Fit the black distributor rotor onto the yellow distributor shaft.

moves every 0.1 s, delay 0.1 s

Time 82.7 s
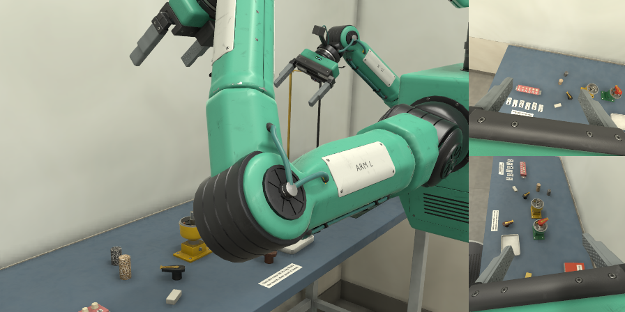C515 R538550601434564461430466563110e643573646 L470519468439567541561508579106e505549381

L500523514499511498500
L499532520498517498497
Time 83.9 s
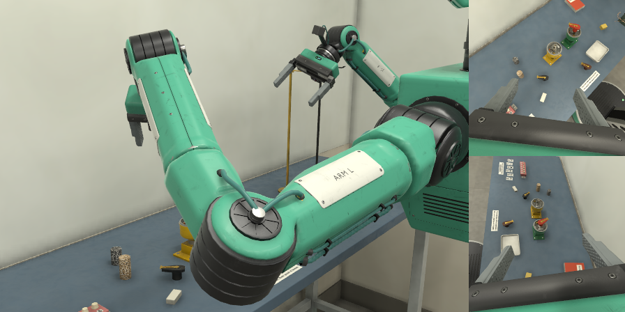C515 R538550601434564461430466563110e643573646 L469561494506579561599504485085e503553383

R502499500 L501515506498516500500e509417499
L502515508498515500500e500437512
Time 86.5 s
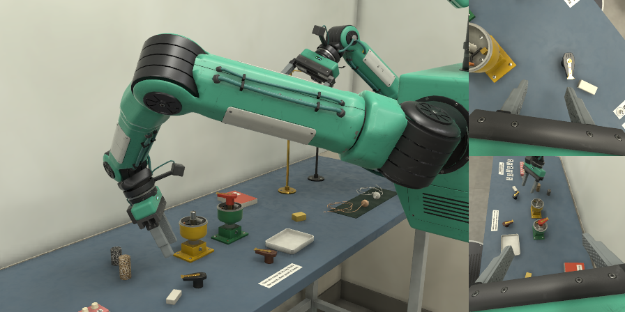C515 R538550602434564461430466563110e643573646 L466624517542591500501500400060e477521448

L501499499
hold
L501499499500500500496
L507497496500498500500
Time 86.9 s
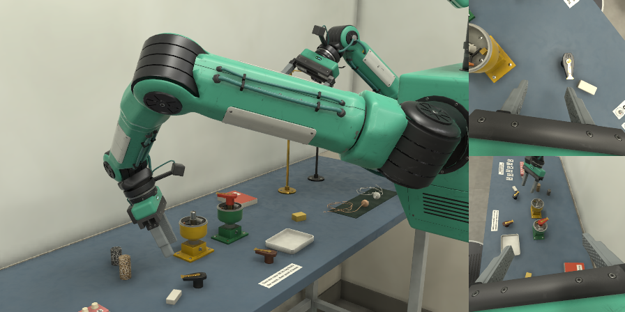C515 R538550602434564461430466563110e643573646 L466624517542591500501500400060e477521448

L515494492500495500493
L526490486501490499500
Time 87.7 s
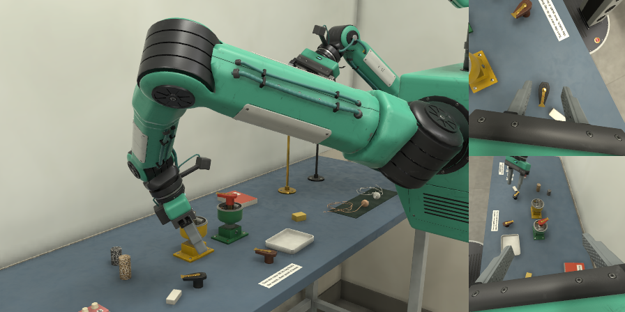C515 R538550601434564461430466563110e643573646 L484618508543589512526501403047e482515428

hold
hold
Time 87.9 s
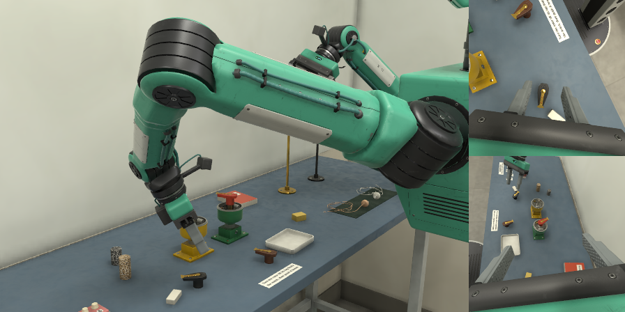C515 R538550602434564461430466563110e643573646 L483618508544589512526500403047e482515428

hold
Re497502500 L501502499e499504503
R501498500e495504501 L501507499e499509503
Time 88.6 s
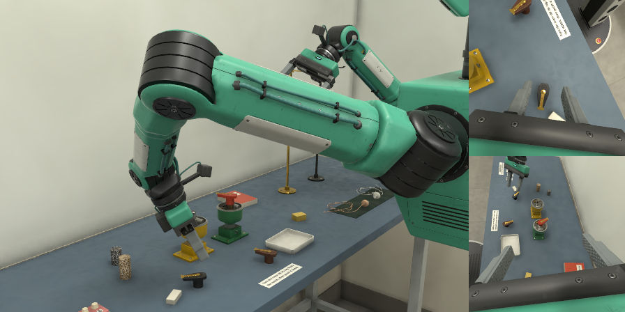C515 R538549602434564461430466563110e641575647 L483623508544589512526500403047e482520428

Re491508501 L501519499e499521503
R501499500e491509501 L501519499e499522503
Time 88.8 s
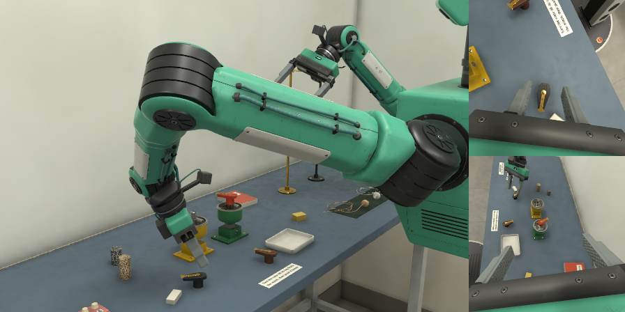C515 R538549601434564460430466563110e639577647 L483627508544589512526500403047e482524428

Re491509500 L501518500e499521503
R501499499e492508500 L501516500e499519503
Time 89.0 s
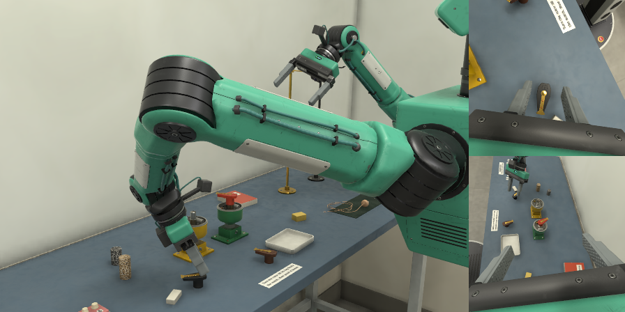C515 R538550602434564461430466563110e636579647 L483632508544589512526500403047e482530428

Re493506500 L501514500e499516503
R501500500 L501510499e499513503
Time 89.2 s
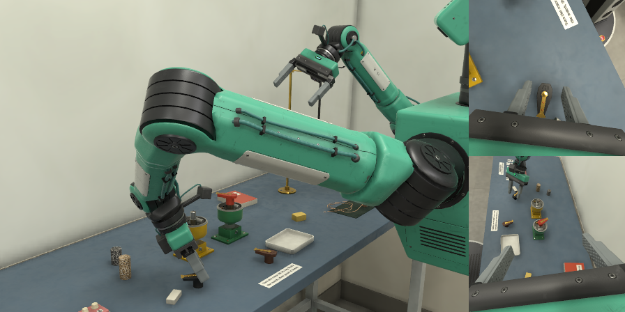C515 R538550601434564460430467563110e635580647 L483636508544589512526500403047e482533428

R501500500 L501506499e499508503
Le499503503
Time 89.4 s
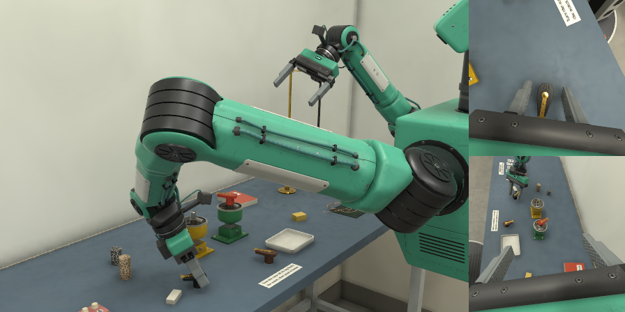C515 R538550602434564460430467563110e634581647 L483638508544589512526500403047e482535428

hold
hold
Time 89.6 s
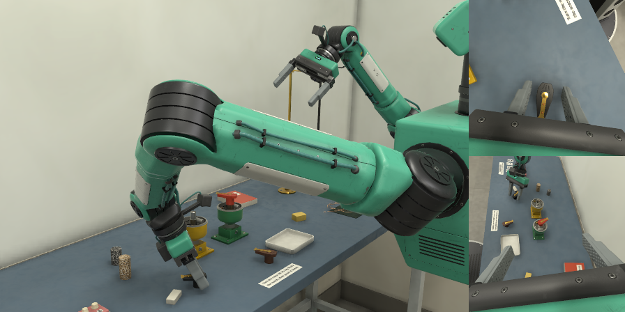C515 R538550601434564460430467563110e634581647 L483638508544589512526500403047e482535428

L501502501500500500496
L500503502500500500473
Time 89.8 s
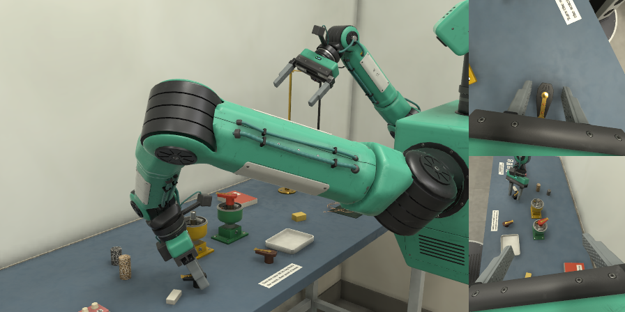C515 R538550601434564460430466563110e634581647 L483638508544589512526500403047e482535428

L500502501
hold
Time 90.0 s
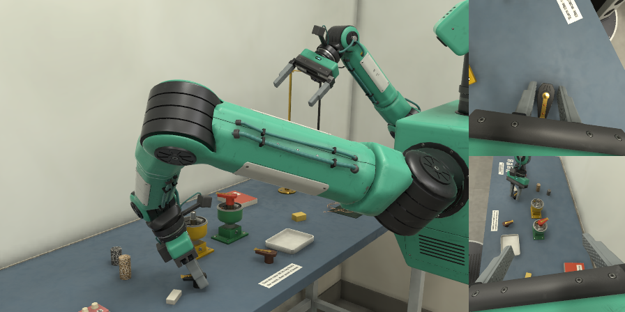C515 R538550601434564460430466563110e634581647 L483639508544589512526500403023e482535429

hold
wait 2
L501489500
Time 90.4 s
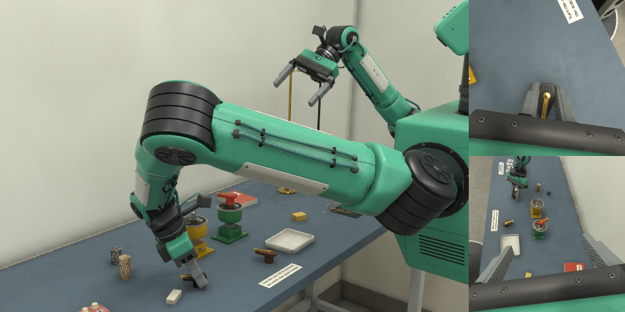C515 R538550602434564460430466563110e634581647 L483639508544589512526500403023e482535429

L501477500500498500500
L501468500500489500500
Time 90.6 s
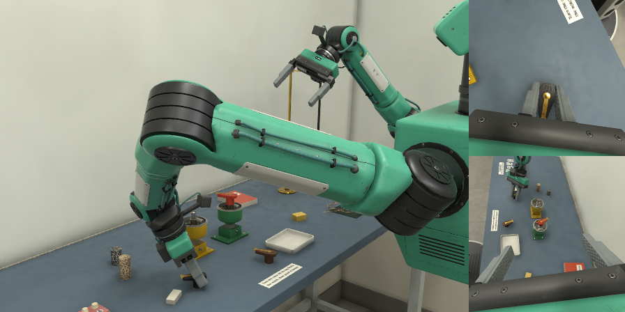C515 R538550602434564460430467563110e634581647 L483636508544589512526500403023e483534427

L501467500500478500500
L500469502500469500500
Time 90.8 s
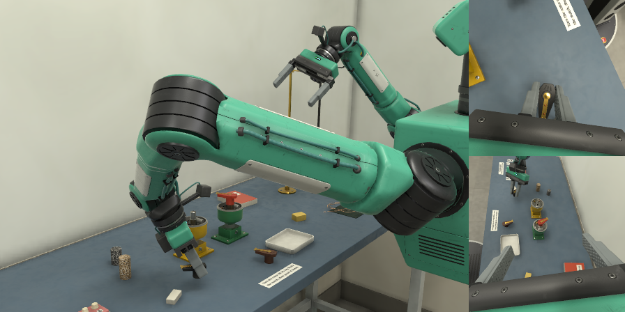C515 R538550602434564460430467563110e634581647 L483630508542589516536500407023e486531422

L500472504500465500500
L500475507500464500500
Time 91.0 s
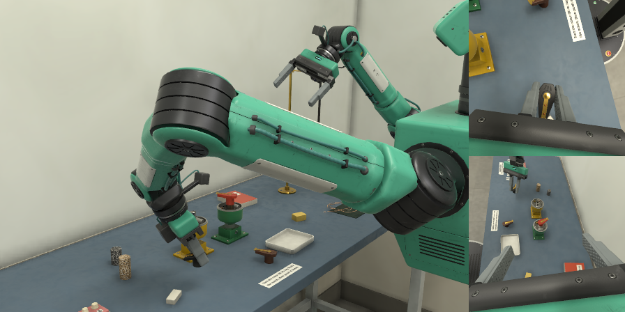C515 R538550601434564460430466563110e635581647 L483624509537589526557500418023e490528416

L500477508500463500500
L500479510500462500500
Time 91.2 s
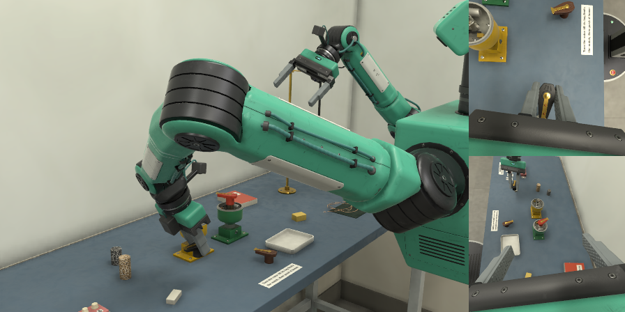C515 R538550601434564460430466563110e635581647 L483620510532589533571500430023e492526415

L500481512500462500500
L500484514500463501500e523450528
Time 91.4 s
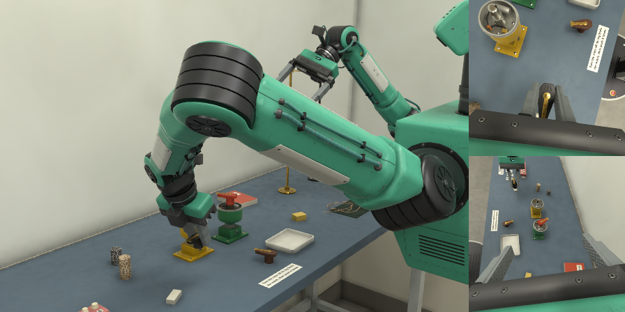C515 R538550601434564460430466563110e634581647 L482615513519589541591500458023e498515415

L499486515500463501500e525447539
L499488515500464500500e524453544
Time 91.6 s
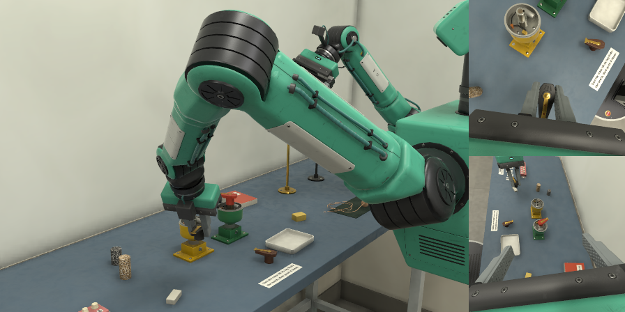C515 R538550601434564460430466563110e634581647 L482612516507589545599500484023e504504422

L500490515500467500500e523461546
L500494513500471500500e515475537
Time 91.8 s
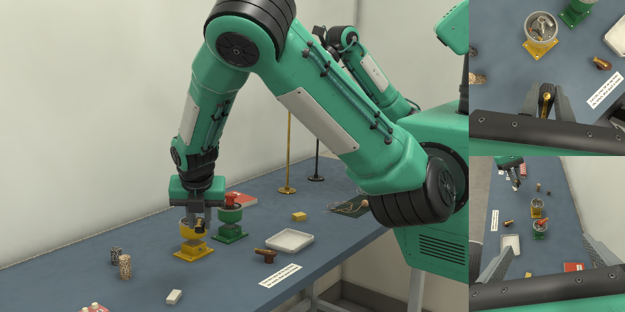C515 R538550602434564460430466563110e634581647 L482610518498589545600500503023e506499427

L500496510500477500500e504491520
L499497508501480500500e496501508
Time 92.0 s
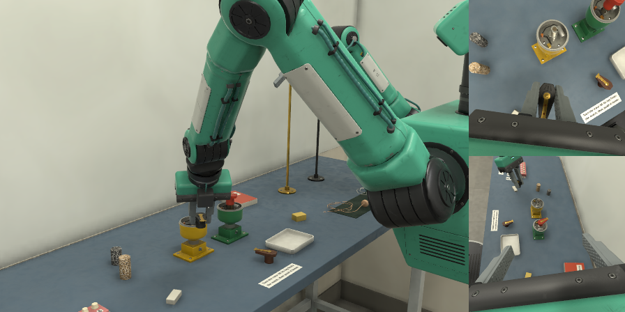C515 R538550602434564460430466563110e634581647 L482609521489589543597500524023e511493435

L499497508501481501500e493504506
L500497510501479501500e491506509
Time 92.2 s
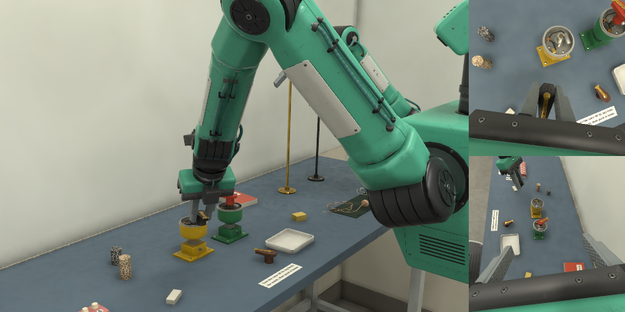C515 R538550602434564460430466563110e634581647 L481608523482589541591500540023e510493437

L499497514500474501500e487508513
L499497517501469500500e483512518
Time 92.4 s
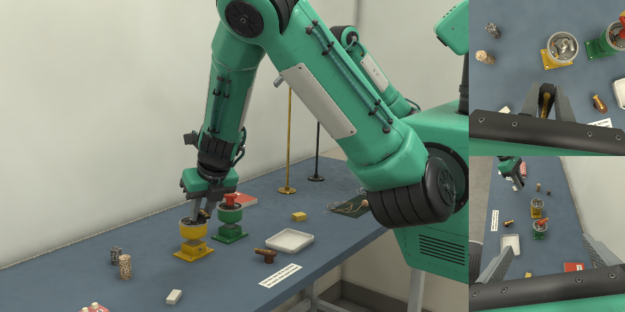C515 R538550601434564460430466563110e635581647 L481608526475589538584500554023e508495439

L499498519501466500500e478516523
L500499521501464500500e473522528
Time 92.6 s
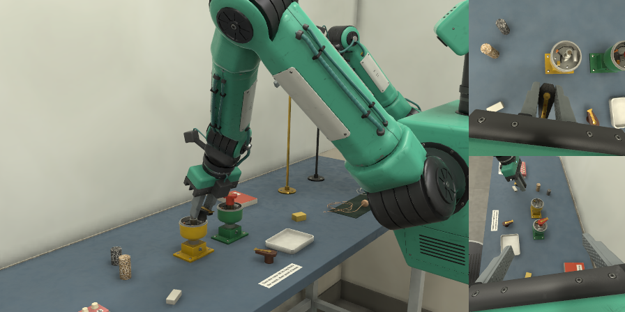C515 R538550602434564461430466563110e635581647 L481607528469589533574500567023e506496441

L500500523501465501500e469529531
L500501523501467500500e468535531
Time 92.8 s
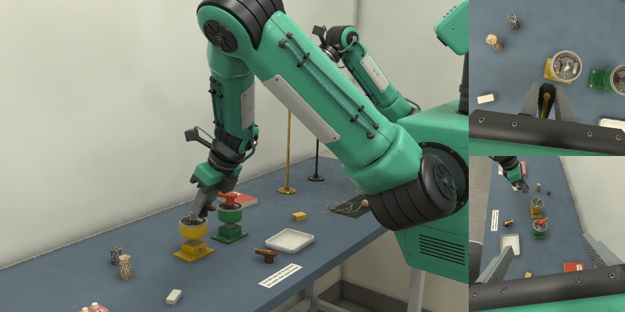C515 R538550602434564461430466563110e634581647 L481607534460589522549500587023e497503450

L500501519501475500500e474532526
L501500513501483500500e481526519
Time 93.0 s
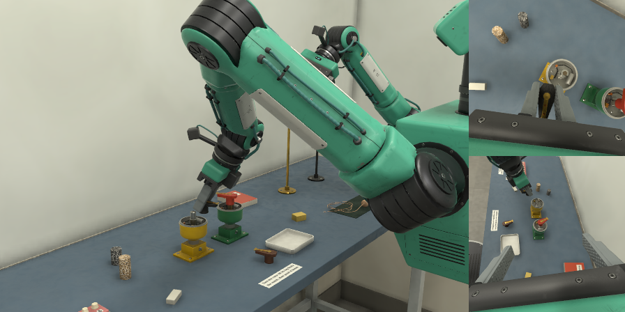C515 R538550602434564460430466563110e634581647 L481608539457589513529500596023e492510455

L502499507e490515511
L501499502500497500500e495507505
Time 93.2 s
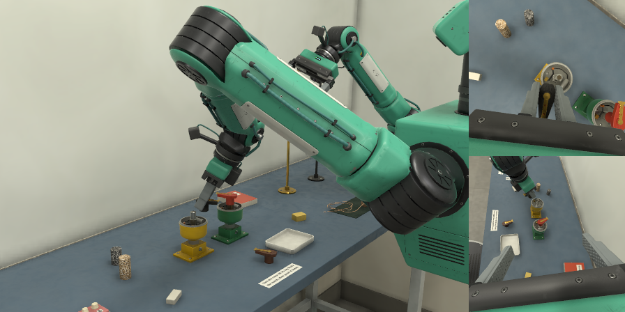C515 R538550602434564460430467563110e634581647 L481608541456589509521500598023e490512456

L501499499500500500500
hold
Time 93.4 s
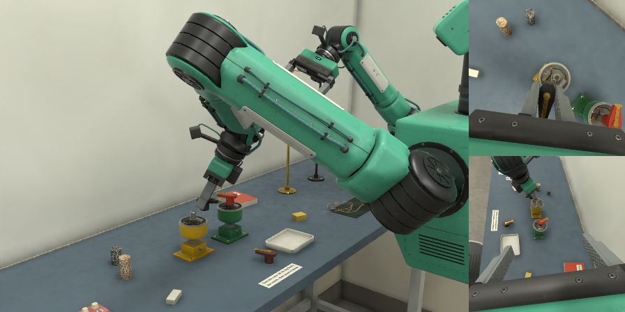C515 R538550602434564460430466563110e635581647 L481608542455589508518500598023e489514457

L499500500
L492500506e497506506
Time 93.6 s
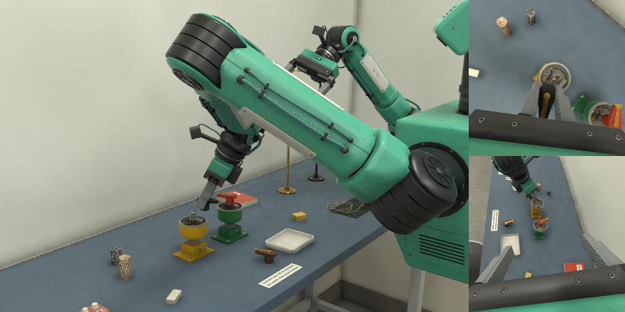C515 R538550602434564460430466563110e635581647 L481608542455589508518500598023e489514457

L485500511500499500500e493511508
L483503513e491515509
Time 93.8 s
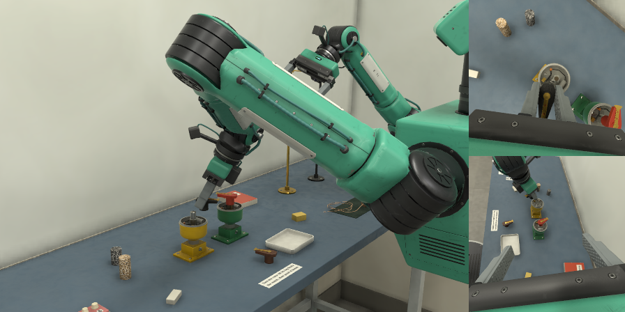C515 R538550602434564460430466563110e635581647 L479608543455589508518500598023e488515459

L486508511e491516509
L492508506e493512507
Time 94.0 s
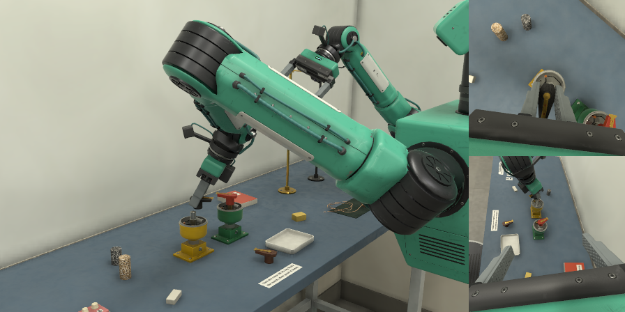C515 R538550602434564460430466563110e635581647 L475609546455589508517500598023e486519460

L498505502500500501490e496507504
L500504499500500501490e497505503
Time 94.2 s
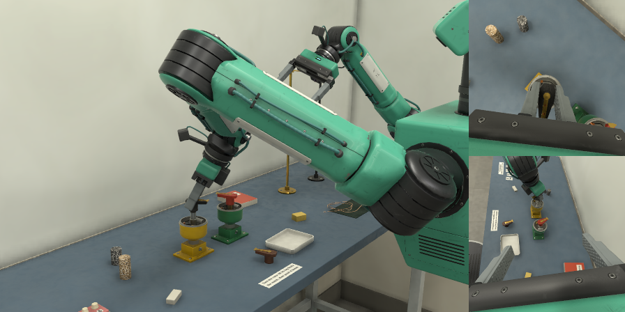C515 R538550602434564460430467563110e635581647 L474611547455589508517500598023e485520461

L501505499501500500490e498504503
Le498503502
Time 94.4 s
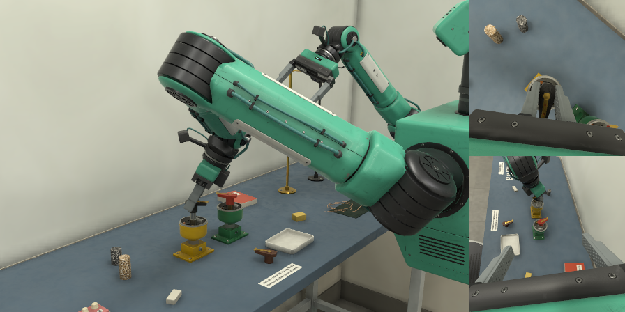C515 R538550602434564460430466563110e635581647 L474612547455589508518500598022e485521461

L500502499500500500500
hold
